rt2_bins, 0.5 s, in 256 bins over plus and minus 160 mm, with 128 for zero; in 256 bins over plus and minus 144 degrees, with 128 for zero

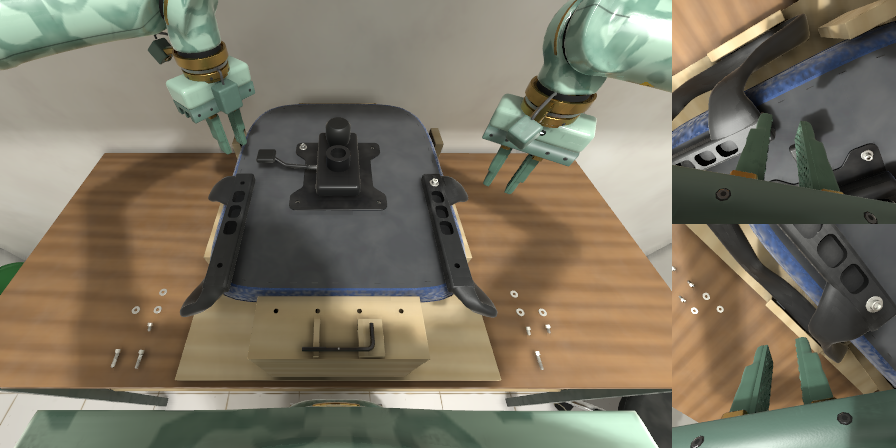R 447 -264 1064, -1 0 -100, 53 85 -1, 23. L 539 185 1069, -1 0 -100, 76 -65 -1, 23. Base. Head 0 54. Camera 132 0 1385, 58 0 -81, 0 -100 0

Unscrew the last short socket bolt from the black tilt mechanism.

0 153 183 117 128 128 103 202 168 55 113 127 128 105 202 128 128 128 128 128
